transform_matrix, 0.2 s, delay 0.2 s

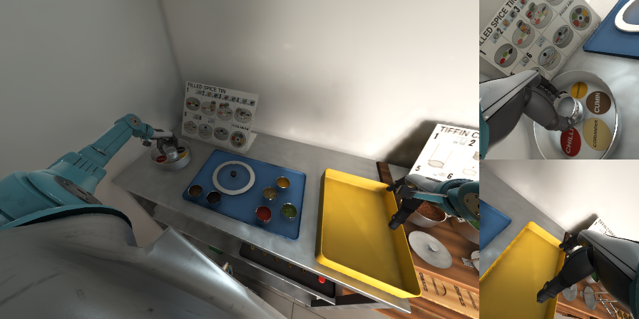R 489 -179 224, 0 0 -100, 100 0 0, 96, tips 15 -12 123, 21 106 124, 4 106 125. L 413 651 60, 0 -1 -100, -100 5 0, 36, tips 15 -11 124, 15 -78 125, 6 -45 63. Base. Head 33 46. Camera 109 44 600, 58 38 -72, 54 -84 0
right matrix: 0.000 1.000 -0.001 0.489 1.000 0.000 0.000 -0.179 0.000 -0.001 -1.000 0.224; gripper: 0.096; thumb: 0.015 -0.012 0.123; index: 0.021 0.106 0.124; middle: 0.004 0.106 0.125
left matrix: -0.048 -0.999 -0.001 0.413 -0.999 0.048 -0.006 0.651 0.006 0.001 -1.000 0.060; gripper: 0.036; thumb: 0.015 -0.011 0.124; index: 0.015 -0.078 0.125; middle: 0.006 -0.045 0.063
base: 0.000 0.000 0.000
head: 0.575 0.808

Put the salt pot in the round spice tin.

right matrix: 0.000 1.000 0.000 0.488 1.000 0.000 0.000 -0.179 0.000 0.000 -1.000 0.224
left matrix: -0.048 -0.999 -0.001 0.413 -0.999 0.048 -0.003 0.651 0.003 0.001 -1.000 0.047; gripper: 0.021; thumb: 0.016 -0.018 0.124; index: 0.016 -0.071 0.125
